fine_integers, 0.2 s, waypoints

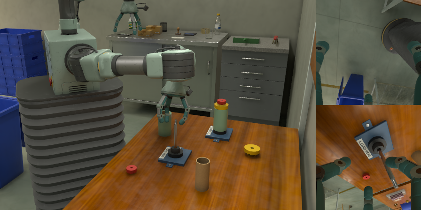R 323 -318 133, -25 -28 -93, -11 -94 32, 70, tips 0 -44 147, 37 21 147, -37 21 147. L 382 355 375, 0 0 -100, 0 -100 0, 142, tips 0 82 147, 71 -41 147, -71 -41 147. Base. Camera -135 -1364 635, 34 87 -36, 93 -37 -1
32308,-31802,13341,28037,-2207,-3350,7001,0,-4355,14705,3725,2124,14653,-3692,2121,14660,38208,35466,37461,31406,9,-23,14210,0,8201,14657,7110,-4105,14653,-7109,-4104,14653,0,0,0

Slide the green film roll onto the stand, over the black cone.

34512,-24559,14492,30042,-2233,-1387,7031,0,-4339,14705,3761,2128,14658,-3659,2096,14671,38259,35474,37444,31405,10,-10,14210,0,8202,14656,7110,-4105,14653,-7109,-4105,14653,1,-2,0
